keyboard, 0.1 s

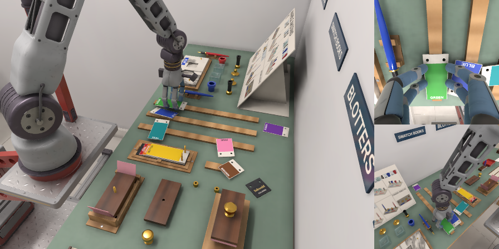R -50 625 871, 0 100 1, -29 1 -96, 34, tips 18 -25 146, 18 26 147, -18 26 146, -18 -28 146. Base. Camera 1498, 0 65 76, 100 0 0

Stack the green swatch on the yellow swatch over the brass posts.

> r4 s2 x15
